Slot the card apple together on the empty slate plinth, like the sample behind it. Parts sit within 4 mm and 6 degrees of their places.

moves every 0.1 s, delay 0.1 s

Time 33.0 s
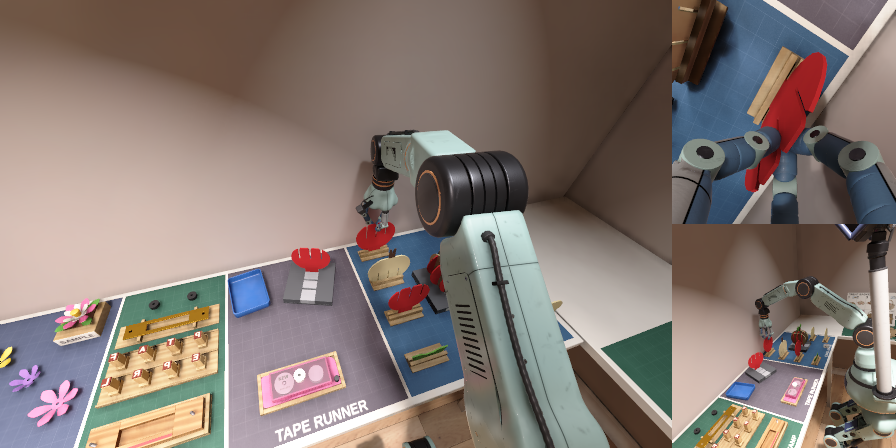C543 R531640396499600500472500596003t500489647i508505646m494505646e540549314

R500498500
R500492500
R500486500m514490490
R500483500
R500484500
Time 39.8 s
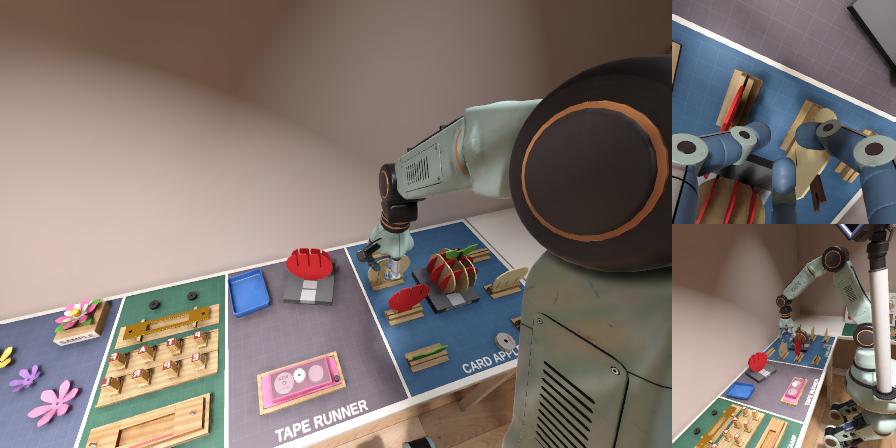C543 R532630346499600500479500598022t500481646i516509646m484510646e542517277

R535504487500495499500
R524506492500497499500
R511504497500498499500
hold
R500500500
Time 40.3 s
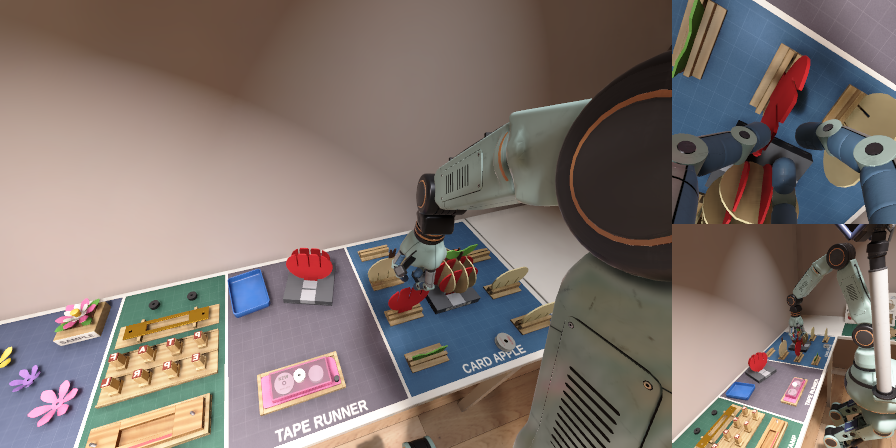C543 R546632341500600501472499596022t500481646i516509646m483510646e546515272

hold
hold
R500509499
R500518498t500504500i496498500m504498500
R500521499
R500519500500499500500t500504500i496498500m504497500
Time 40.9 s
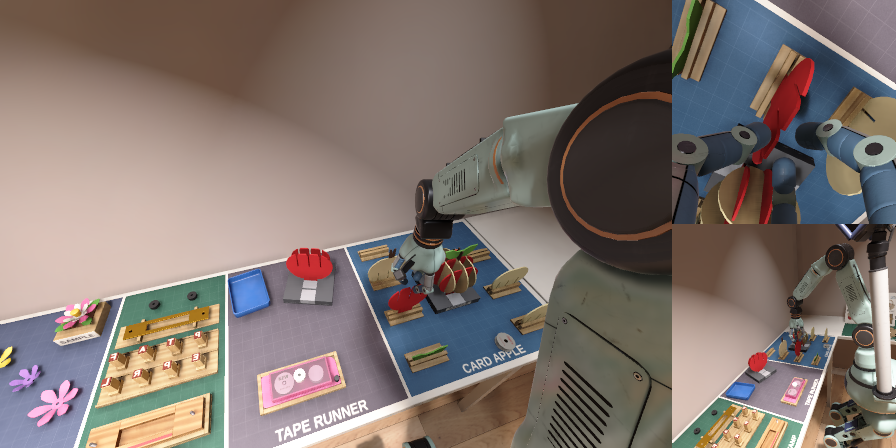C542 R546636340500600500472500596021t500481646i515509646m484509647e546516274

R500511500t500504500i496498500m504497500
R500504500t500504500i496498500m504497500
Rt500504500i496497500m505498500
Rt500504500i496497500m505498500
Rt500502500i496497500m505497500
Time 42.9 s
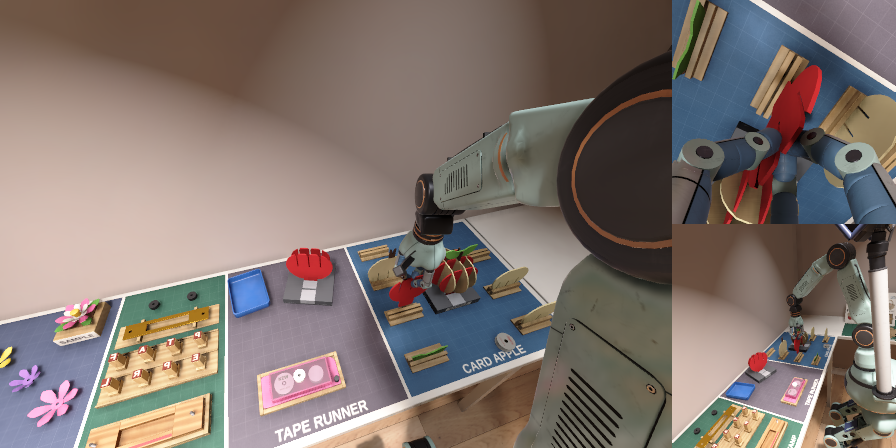C543 R545630340500600501473500596000t500490646i506504646m494504646e546514272

R457492510500506500500
R450497513500506500500
R449497513500507501500
R449496513500507501500
R448496513500507501500
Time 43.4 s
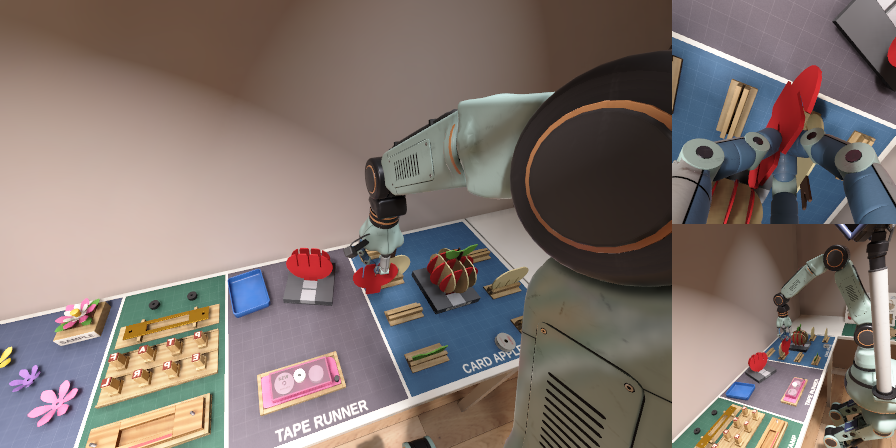C543 R521626346501600500485500599000t500490646i506504646m494504646e541516274

R448497513500507501500
R450497513500507501500
R450497513500507501500
R450499512500507501500
R456508511501506501500
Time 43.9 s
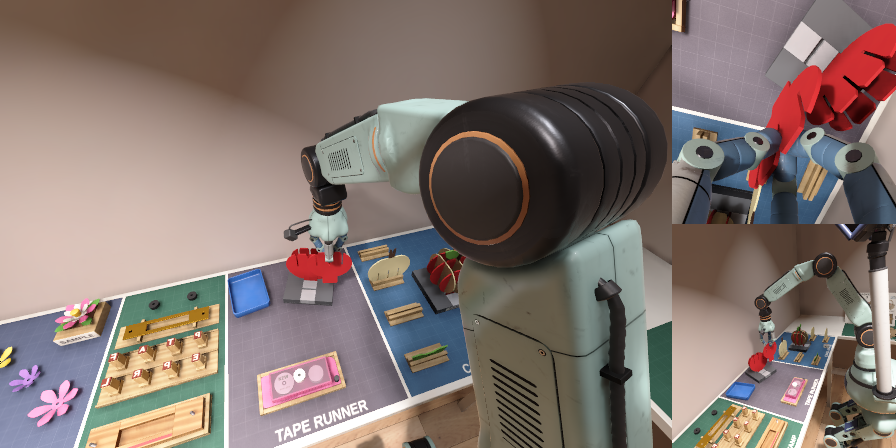C543 R493624354501600500498500600000t500490646i506504646m494504646e531523283

R465518509501506500500
R480524506500505500500
R493524502500503501500
R500516500
hold
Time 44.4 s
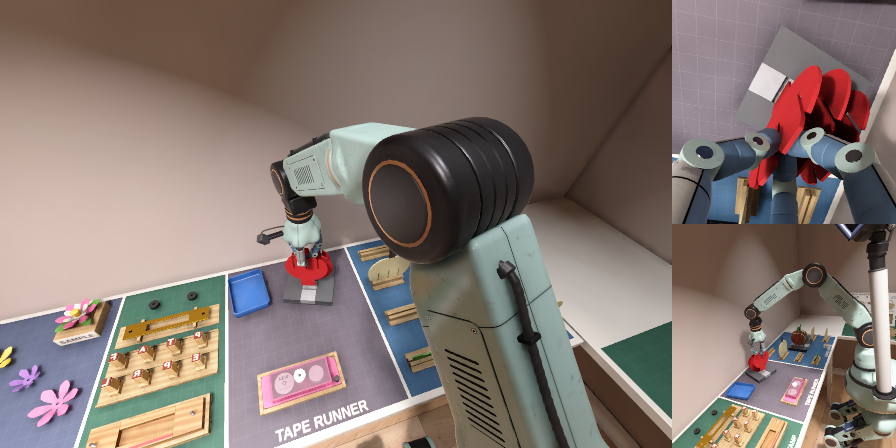C543 R480634357501600500507500600000t500490646i506504646m494504646e522531291

hold
hold
R501502500
R501505500
R501507500
R500508500
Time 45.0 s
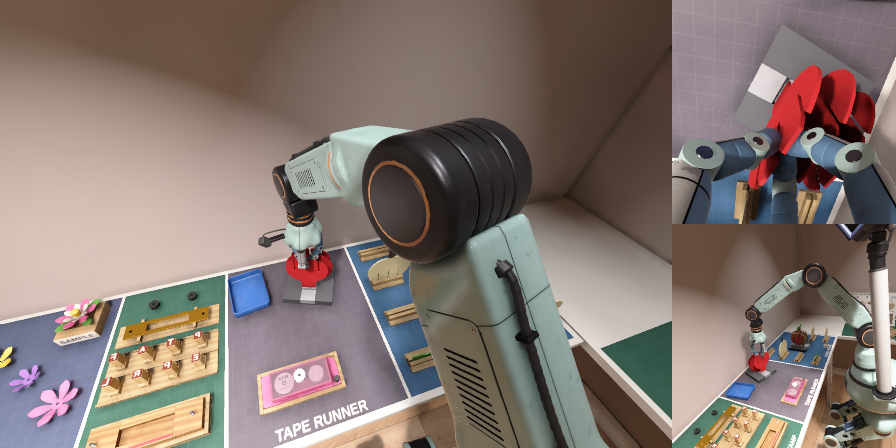C543 R480636357500600501507499600000t500490646i506504646m494504646e521532292

R500509500
R500509500
R500508500
R500507500
R500505500
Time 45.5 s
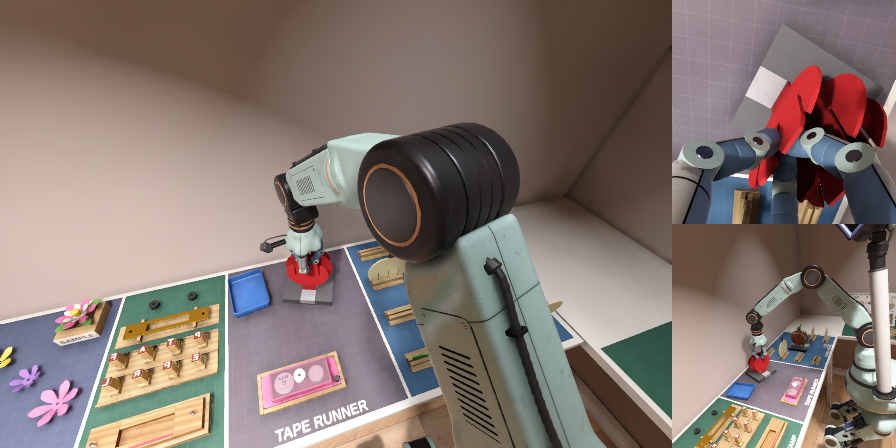C543 R481641357500600500507500600000t500490646i506504646m494504646e521533293

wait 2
Rt500509496i489493493m511493493
Rt500503499i496498498m504498498
Rt500499500i501501500m499501500
Rt500497500i503502500m497502500
Rt500495500i504502500m496502500
Rt500491500i508504500m492504500
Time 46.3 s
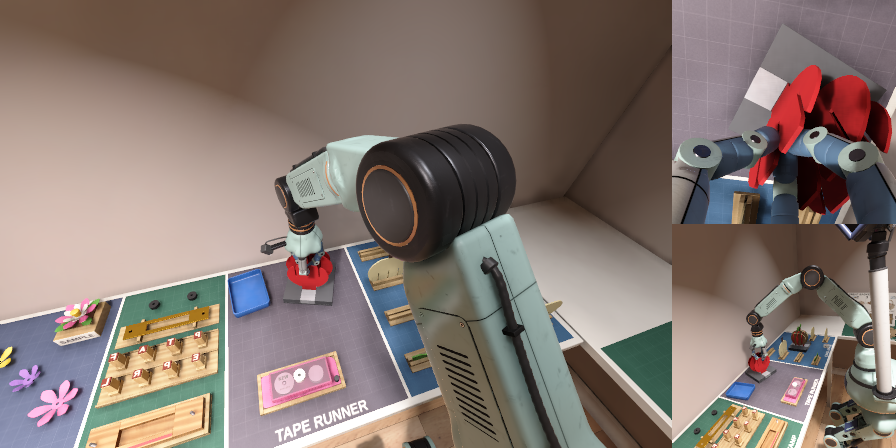C543 R481642357500600501507499600005t500487646i508505646m492505646e520534294

Rt500493500i508504500m492504500
Rt500497500
hold
hold
hold
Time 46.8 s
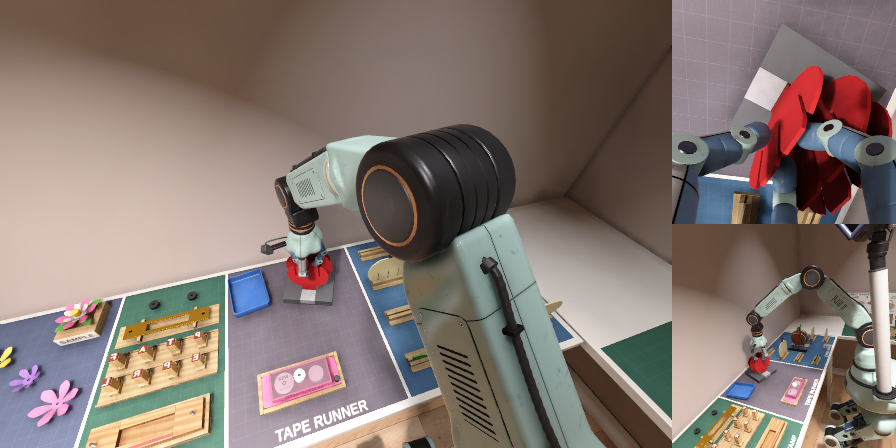C543 R481642357500600501507499600021t500481646i516510646m484510646e520534294

hold
hold
R501498500
R503488499
R508478498500499500500
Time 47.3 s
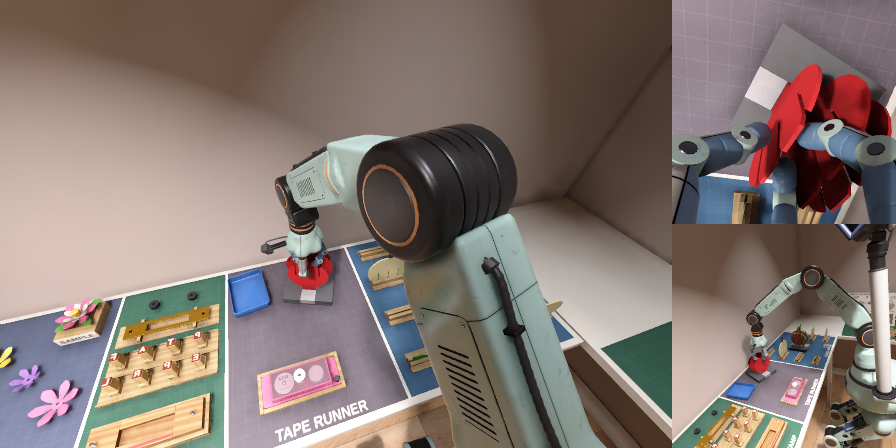C543 R481641357500600500507500600022t500481646i516510646m484510646e520533293

R525481494500498500500
R541490490500497500500
R549494488500497500500
R550495488500497499500
R550495488500496499500
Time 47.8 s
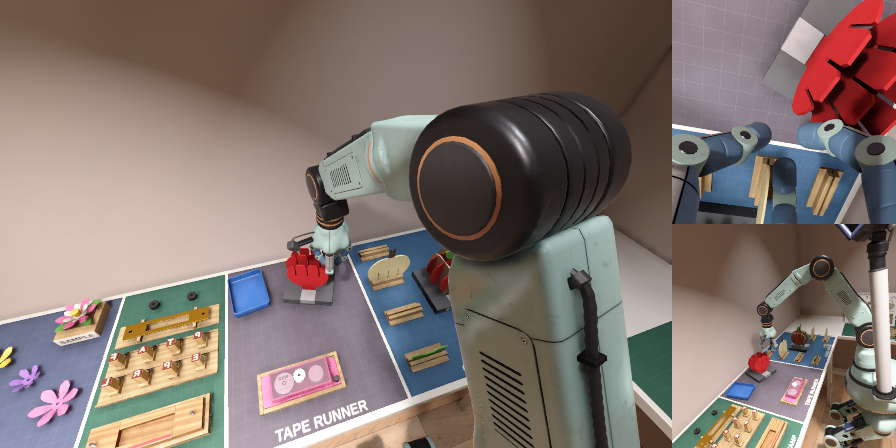C543 R499634352500600501502499600022t500481646i516510646m484510646e530525286

R550495488500496499500
R550495489499497499500
R550495490499497499500
R550495492500497500500
R550495493500497500500
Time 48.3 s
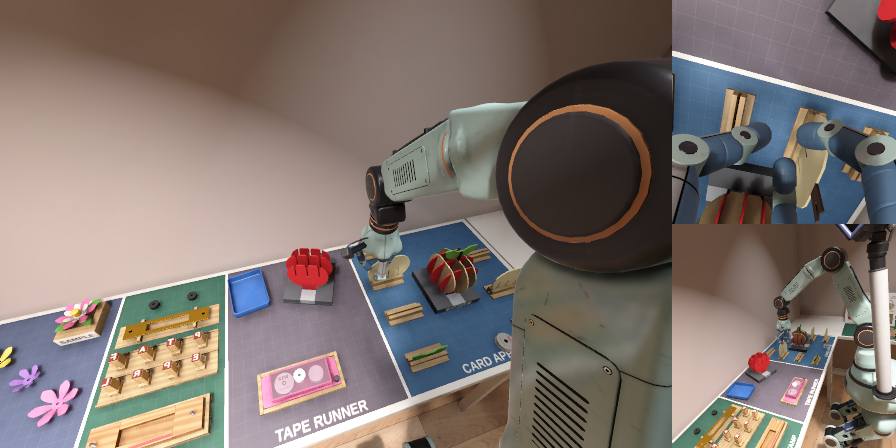C543 R527631346500600501496499600022t500481646i516510646m484510646e540517277

R551495496500496499500
R551495498500496499500
R551496500499497499500
R551495502499497499500
R551495505500496499500
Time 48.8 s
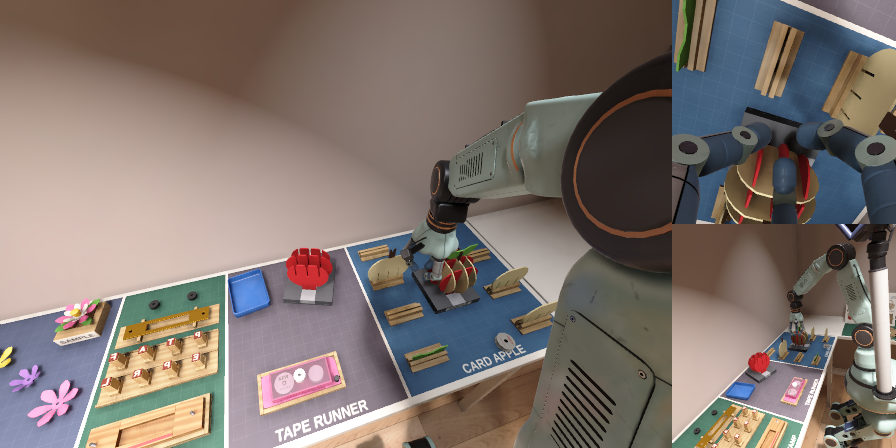C543 R555628345499600501489499599022t500481646i516510646m484510646e547515273

R551495506500496499500
R550495509500497499500
R550495511500497499500
R550495512500497499500
R549495512500497499500
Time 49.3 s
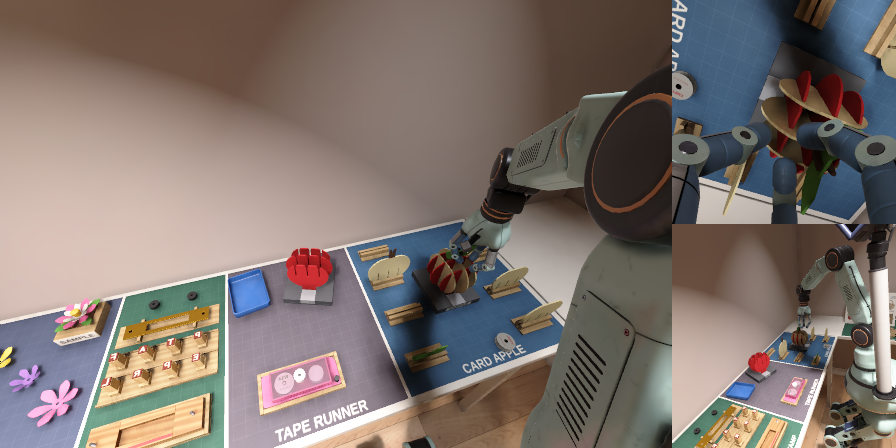C543 R583625349499600501482499598022t500481646i516510646m484510646e555517278

R549495513500497499500
R550496514500496499500
R549497514500496499500
R546501513500497499500
R534517509500497499500
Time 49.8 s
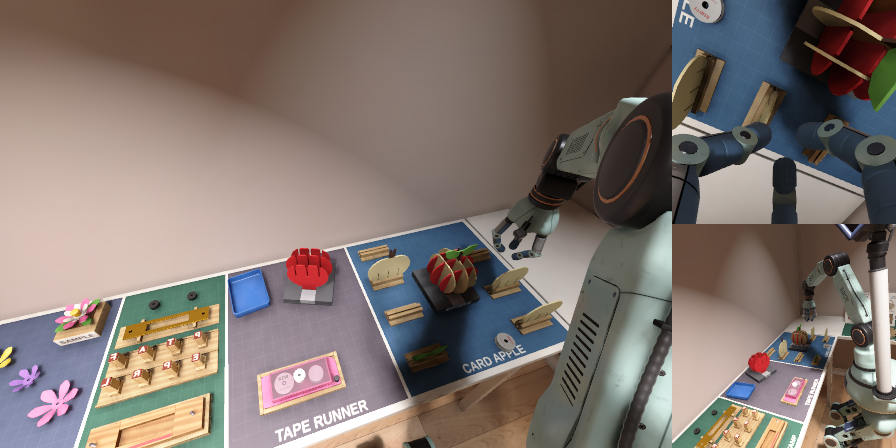C543 R610623357499600500476500597022t500481646i516510646m484510646e567524287

R521534506500497499500
R509536503
R502528501501499500500
R499514500501499500500
hold
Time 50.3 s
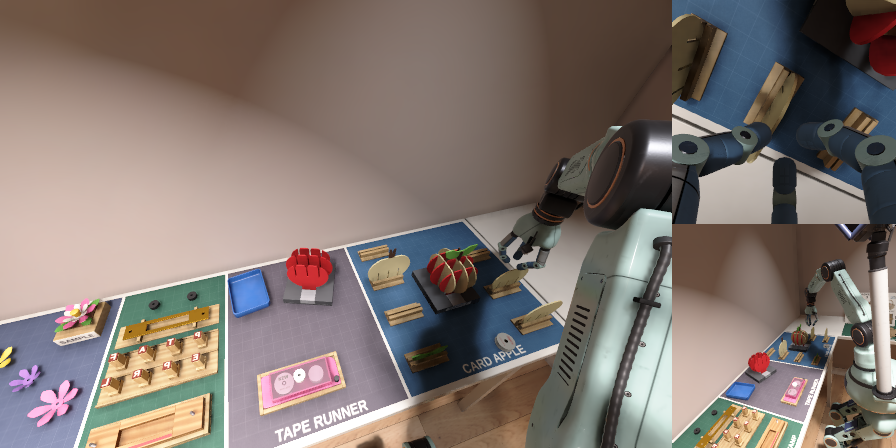C543 R618638359499600500472500596022t500481646i516510646m484510646e575532295

R500501500
hold
R500502500
R500509499
R501517499t500505500i497498500m503498500
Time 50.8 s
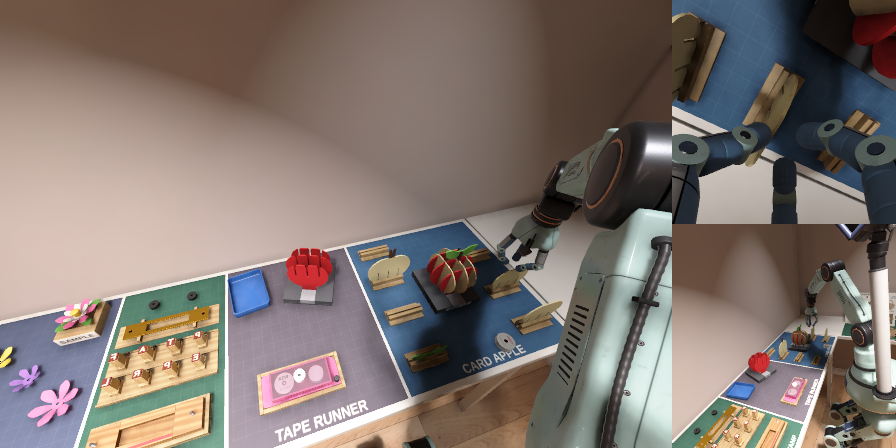C543 R618639359500600501472499596022t500481646i516510646m484510646e576533296

R501520499
R500519500t500505500i497498500
R500512500t500505500i496498500m503498500
Rt500505500i496498500m503498500
Rt500505500i496498500m503498500
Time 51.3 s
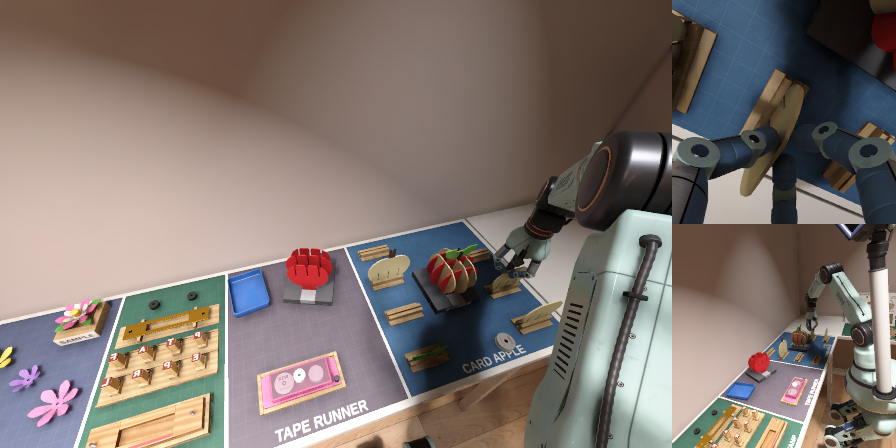C543 R619648358500600500472499596012t500488647i512507646m487508646e577536298

Rt500505500i496497500m504498500
Rt500499500i496497500m502499500
Ri495497500m499500500
Rt500499499i495496499
Rt500508497i494496496m506496497
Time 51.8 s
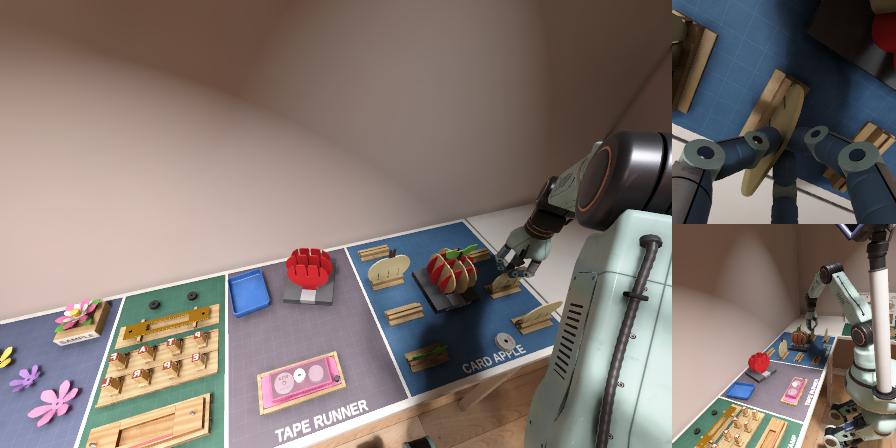C543 R619647358500600501472499596007t500488647i508505648m489507647e577536298

R500499500t500513494i490493492m513492493
R500493500t500517492i486491489m517490490
R500486500t500514492i487490489m513491491
R500483500t500514493i487489490m512491492
R500484500t500513493
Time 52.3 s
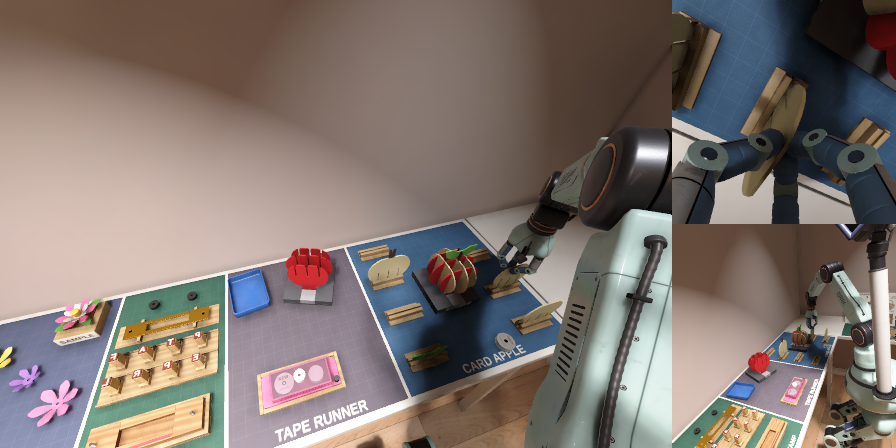C543 R619643358500600501472499596000t500492646i505505646m493505645e577535297

R500490500i488489491
Ri487490490m513491491
hold
hold
R500487500500499500500
R500472500500497500500
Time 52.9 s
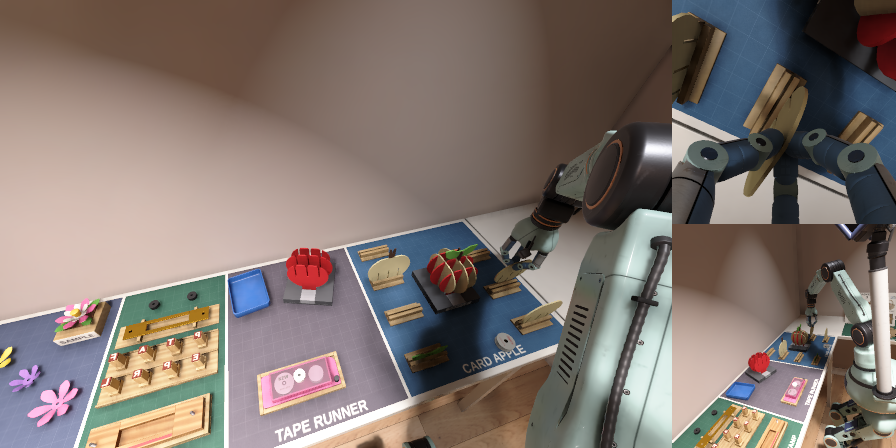C543 R619640358500600501472499596000t500491646i505505645m493505645e576533296

R499459499500495499500
R499452500499493499500
R499448500499492500500
R497449500499492500500
R489451499500491500500
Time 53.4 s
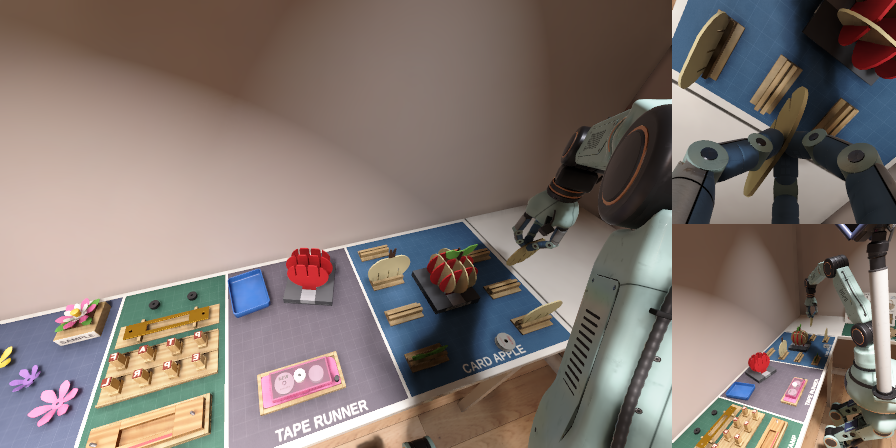C543 R618618358500600500462500592000t500491646i505505645m494505645e572527290

R479456499500490499500
R466467500500489499500
R455479501499488500500
R450491501499488500500
R449501500500489500500
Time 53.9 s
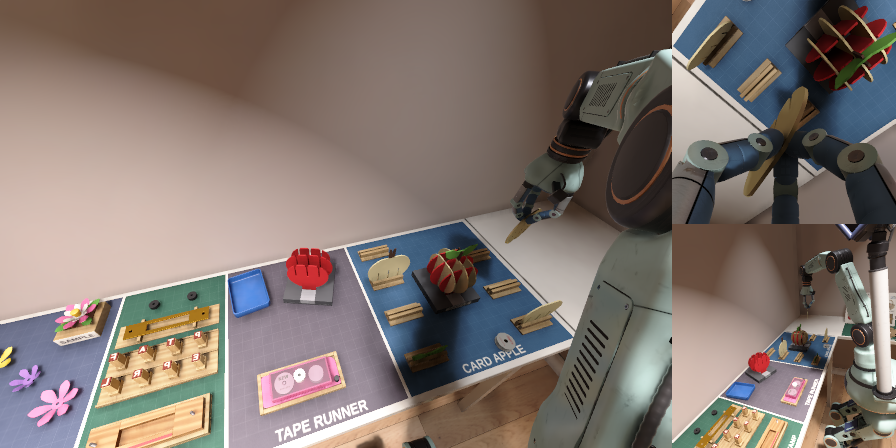C543 R604597358502600500444501583000t500491646i505505645m494505645e563520282

R448505500500489500500
R448506500500490500500
R448506500500490500500
R449506501500490500500
R449506500500490500500
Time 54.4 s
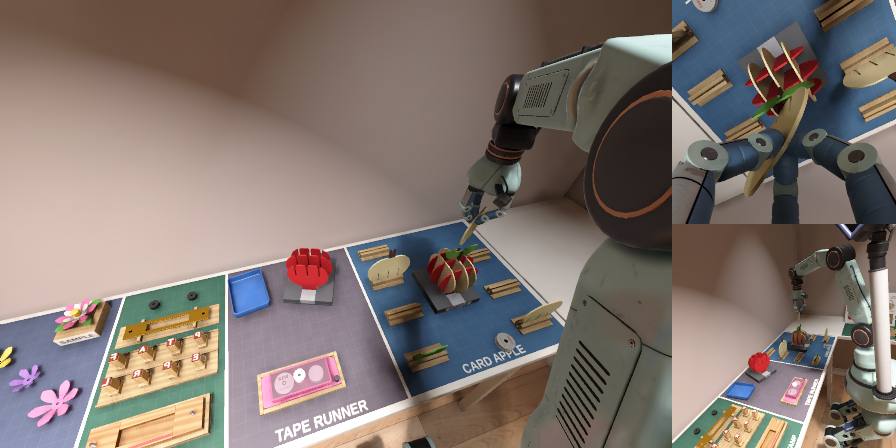C543 R575599358503600501429502570000t500491646i505505645m494505645e553516276

R448506500500490500500
R448506500500490500500
R448506501500490500500
R449506501500490501500
R448506500500490501500
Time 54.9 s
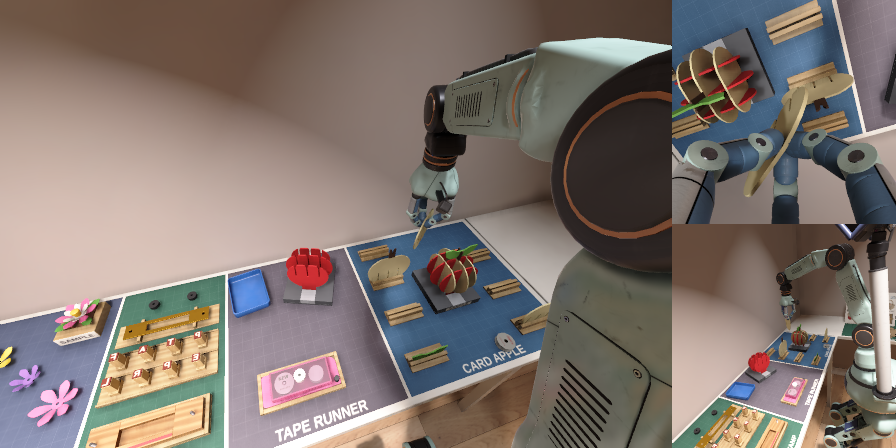C543 R547602359505600501417503555000t500491646i505505645m494505645e546515274

R449505500500490500500
R449505501500490500500
R448506501500490500500
R449506500500490500500
R449506500501489501500
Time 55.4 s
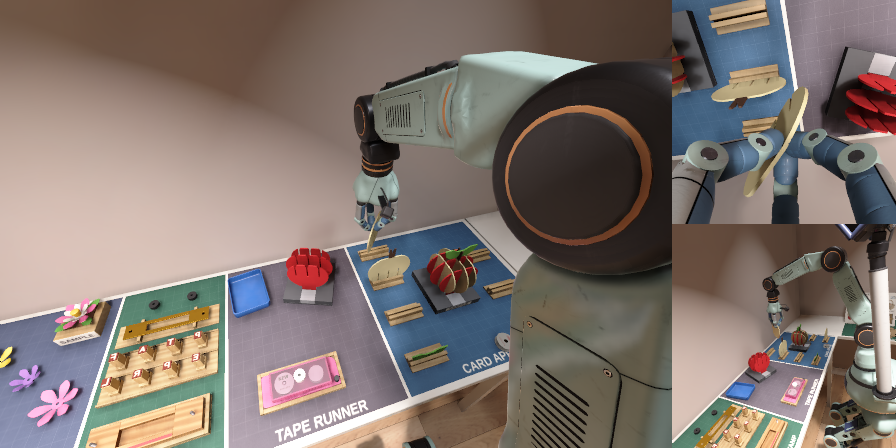C543 R518605359505600502408504538000t500491646i505505645m494505645e539518278

R448506500501489501500
R449506500500490500500
R448506501500490500500
R449506501500490500500
R451506500500491500500
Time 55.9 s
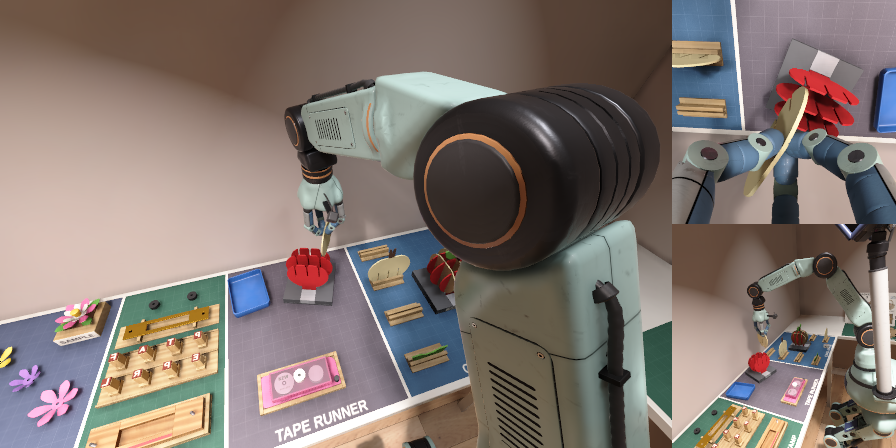C543 R490609359505600503402505519000t500491646i505505645m494505645e528523284

R462507500500493500500
R475508500500495501500
R488505500500497501500
hold
hold
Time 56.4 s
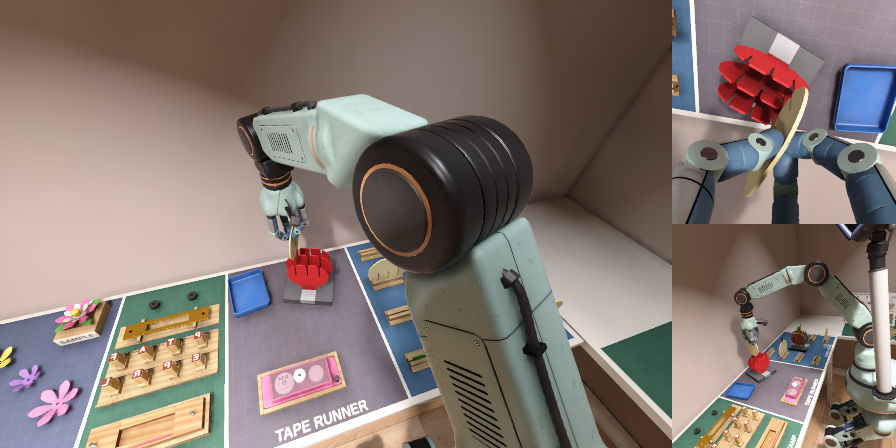C543 R472612359505600504400505507000t500491646i505505645m494505645e519530288

hold
R501502499
R501505499500501499500
R500508499
R500511500
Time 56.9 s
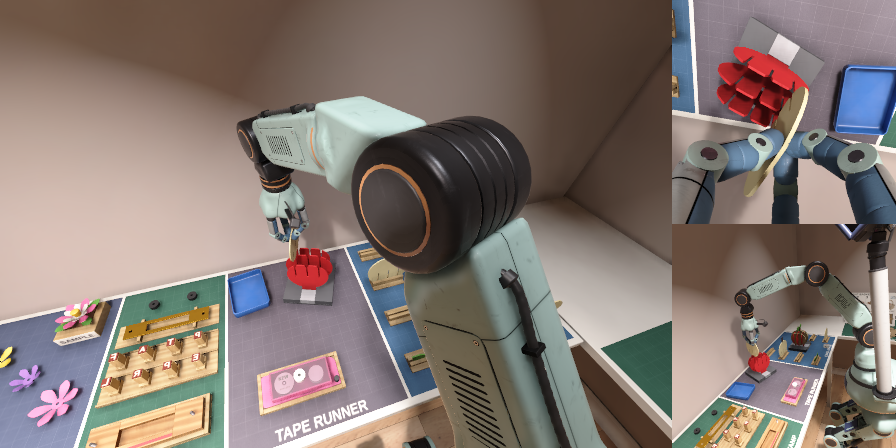C543 R472614359506600504400505508000t500491646i505505645m494505645e519530288

R500512500
R500514500
R500517500
R500520501
R500522501
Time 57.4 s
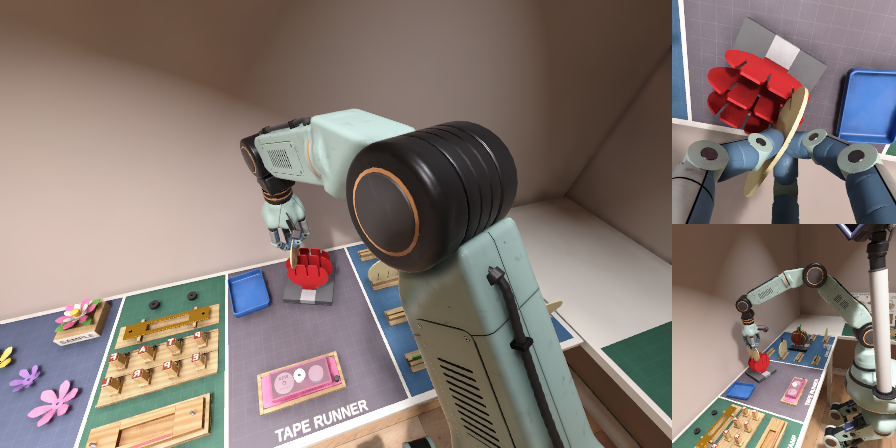C543 R472622359506600504400506508000t500491646i505505645m494505645e518531290

R500522501
R501522501
R501521500
R500518500
R500514500
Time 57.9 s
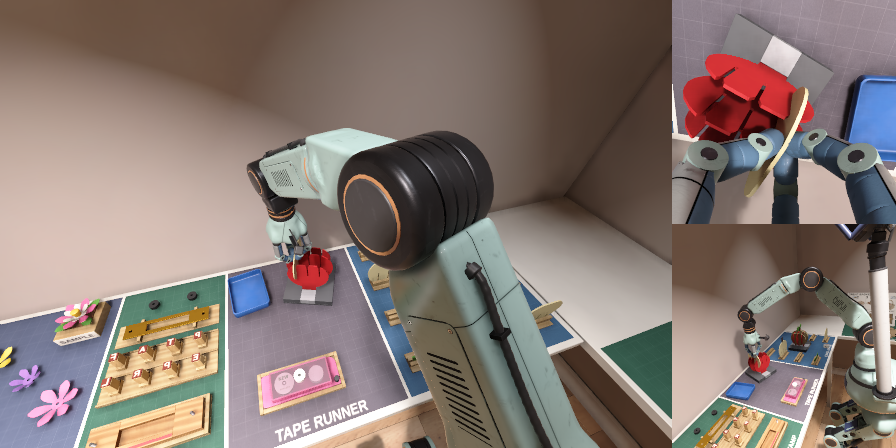C543 R472634359506600503400506508000t500491646i505505645m494505645e516535293

R500508500
Rt500514492m512491492
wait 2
Rt500507496i493495495m506495496
Rt500499500i500499500m501500500
Rt500498500i502501500m498501500
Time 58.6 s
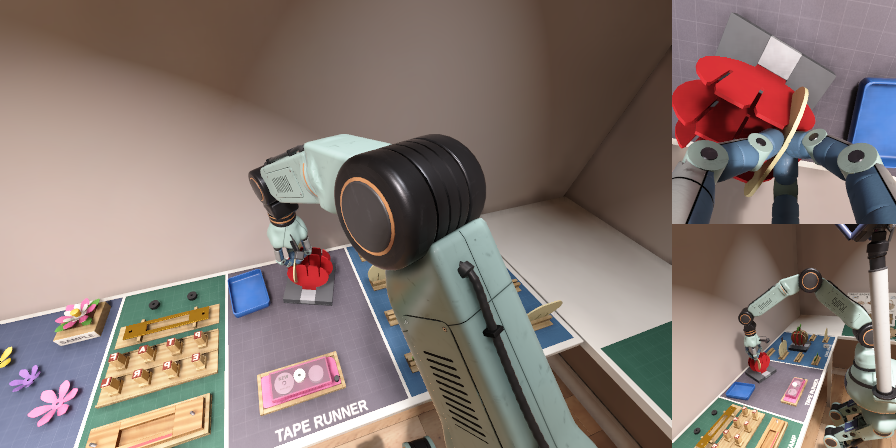C543 R472637359506600504400506508001t500491646i506505645m493505645e516536294

Rt500496500i503502500m496502500
Rt500491499i508504500m493504500
Rt500491500i509504501m492503501
Rt500494500i507502501
Rt500499500
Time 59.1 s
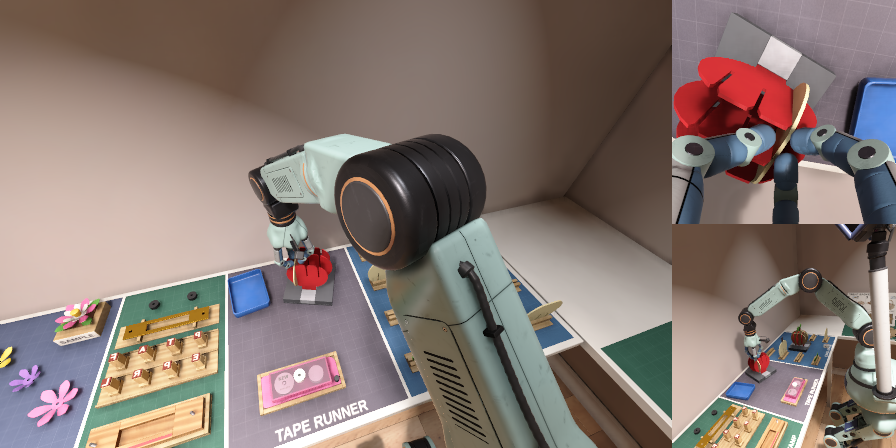C543 R472636359506600504400506508016t500482646i512509646m487509645e516536294

R500499500i502500500
hold
R500498500
R500497500
hold
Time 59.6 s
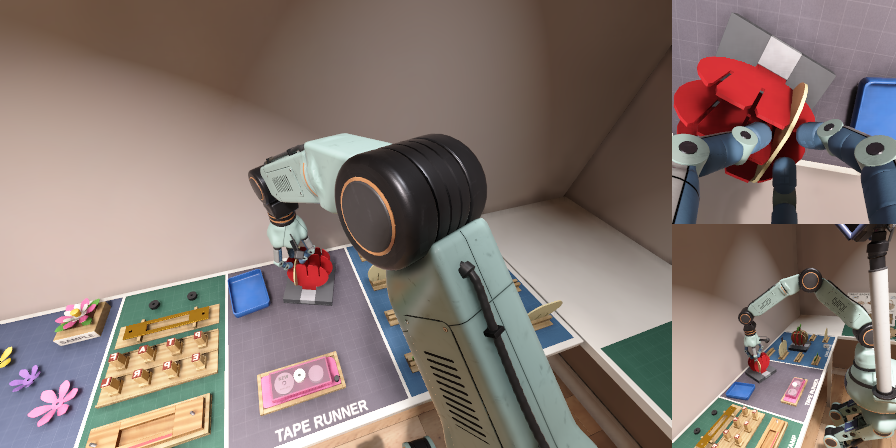C543 R472636359506600504400506508022t500481646i516509646m484510646e516536293

R500499500
hold
hold
hold
R501487500500501500500
R505475498500503500500
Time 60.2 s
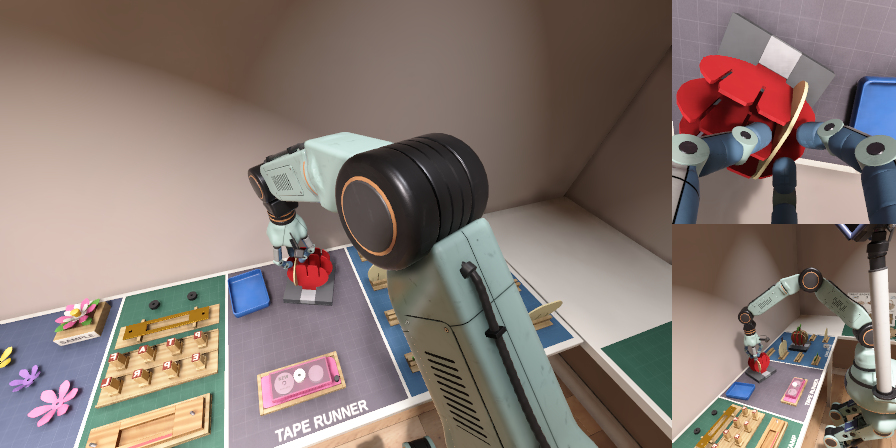C543 R472635359506600503400506508022t500481646i516510646m484510646e516535293

R522480492500506500500
R539493486500509501500
R548500483500511501500
R550502482499511500500
R549503481499511500500
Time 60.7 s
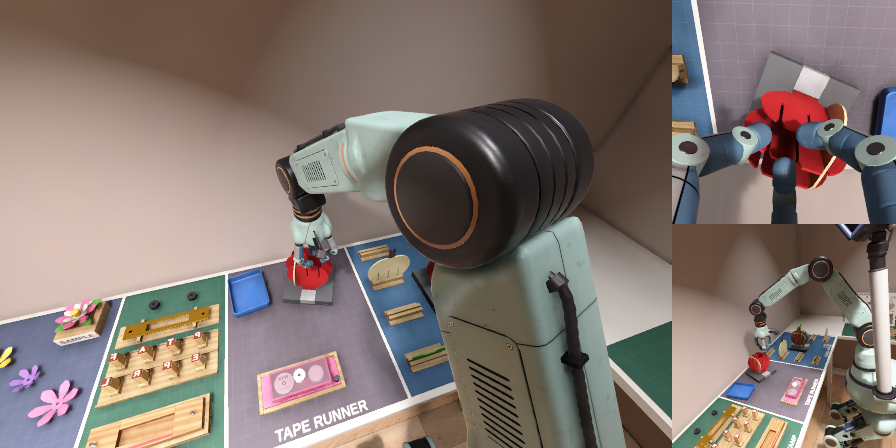C543 R490628353505600503403504523022t500481646i516510646m484510646e525526286

R549503482500511500500
R550503482500510500500
R550503482499510500500
R550503483499511500500
R549503485500511500500
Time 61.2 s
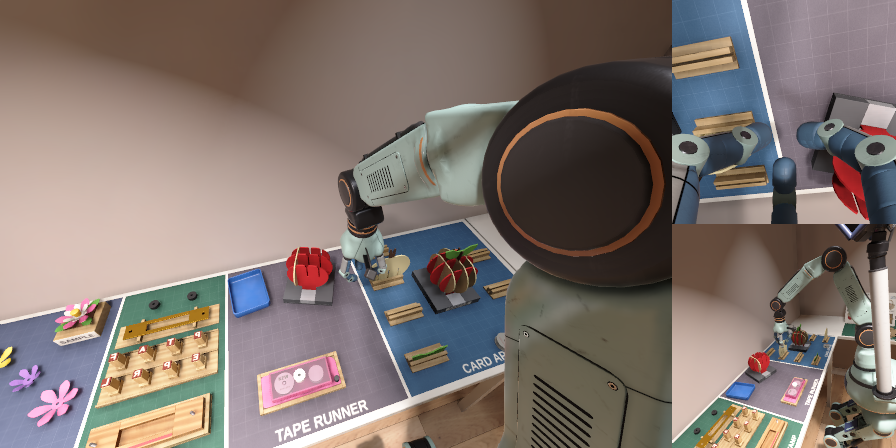C543 R517630343504600502409503542022t500481646i516510646m484510646e537517276

R550503486500511500500
R551503487499510500500
R551503489499511500500
R552503490500511500500
R552502492500511500500
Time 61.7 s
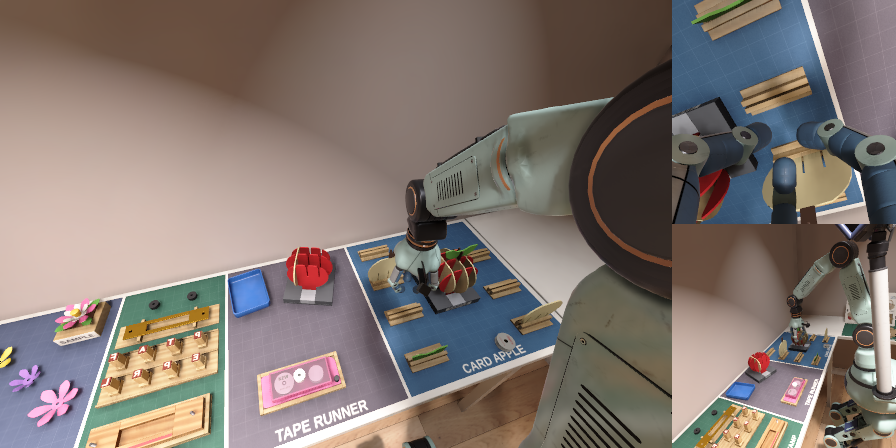C543 R545632336503600500420502560022t500481646i516510646m484510646e545513268

R553502493500511499500
R552503495500510499500
R552503496500510500500
R553503498500511500500
R554503500500511500500
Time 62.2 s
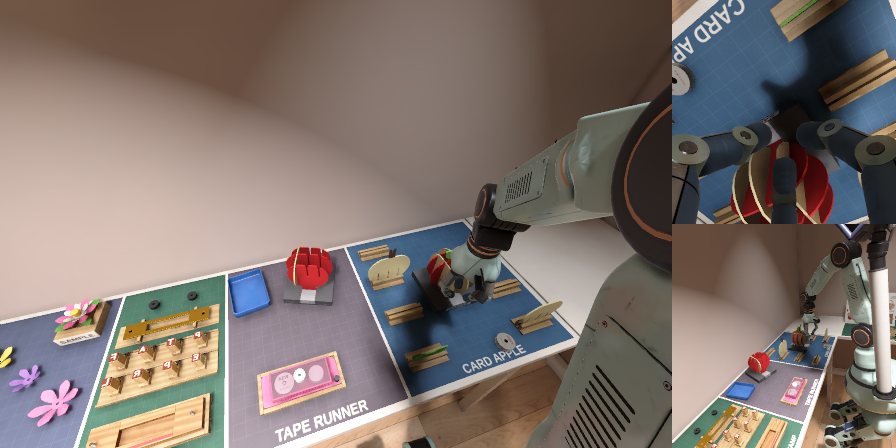C543 R574633332501600500434501575022t500481646i516510646m484510646e551513269

R553503502499511500500
R552503503499511499500
R553503503500510499500
R553503503501510500500
R553503504501511500500
